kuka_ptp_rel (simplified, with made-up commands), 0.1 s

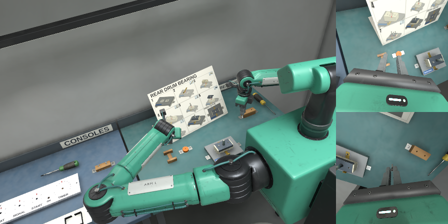R joints 77 36 -82 106 -100 93 34, 548 -128 123, -1 -1 -100, 58 -82 0, 8. L joints 78 76 -87 130 -116 53 34, 529 286 164, 51 -29 -81, -46 -89 2, 27. Torso joints 681. Base. Camera -304 523 1074, 73 -21 -66, -37 -92 -12

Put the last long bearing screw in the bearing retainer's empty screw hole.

R: PTP_REL {A1 0.07, A2 -2.78, A3 -0.39, A4 1.18, A5 -0.02, A6 0.38, A7 -0.67}
R: GRIP(0.0)
